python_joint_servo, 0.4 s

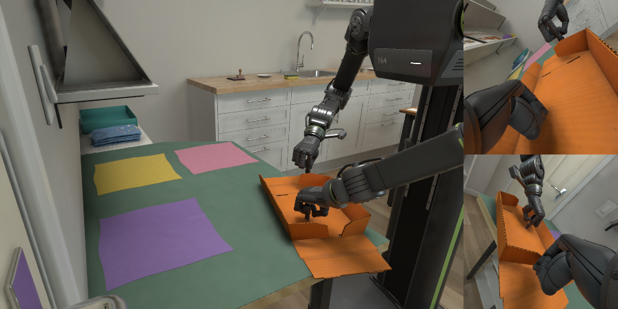R joints -10 34 -40 122 8 -40 12, 341 -53 48, 20 17 -97, 73 64 26, 0, tips 17 37 67, 15 37 104, 5 36 63, -8 34 55, -19 32 50. L joints 63 47 -115 96 -42 3 100, 422 111 13, 8 -20 -98, -38 90 -21, 0, tips 18 -37 67, 14 -40 105, 5 -36 62, -8 -33 56, -19 -33 51. Torso joints 799. Base. Camera 768 672 435, -24 -90 -37, -97 26 -1
right.servo_j([-0.180, 0.594, -0.699, 2.137, 0.148, -0.697, 0.206])
right.gripper.move(0.000)
right.move_thumb(0.017, 0.037, 0.067)
right.move_index(0.015, 0.037, 0.104)
right.move_middle(0.005, 0.036, 0.063)
right.move_ring(-0.008, 0.034, 0.055)
right.move_little(-0.019, 0.032, 0.050)
left.servo_j([1.091, 0.826, -2.002, 1.671, -0.727, 0.048, 1.739])
left.gripper.move(0.000)
left.move_thumb(0.018, -0.037, 0.067)
left.move_index(0.014, -0.040, 0.105)
left.move_middle(0.005, -0.036, 0.062)
left.move_ring(-0.008, -0.033, 0.056)
left.move_little(-0.019, -0.033, 0.051)
torso.move(0.799)
base.move(0.000, 0.000, 0.000)

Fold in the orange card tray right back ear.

right.servo_j([-0.055, 0.667, -0.687, 2.099, 0.309, -0.693, 0.188])
right.move_thumb(0.018, 0.037, 0.068)
right.move_index(0.015, 0.039, 0.104)
right.move_middle(0.005, 0.037, 0.062)
right.move_little(-0.019, 0.032, 0.051)
left.servo_j([1.077, 0.818, -1.994, 1.655, -0.729, 0.050, 1.735])
left.move_index(0.014, -0.043, 0.105)
left.move_ring(-0.008, -0.033, 0.055)
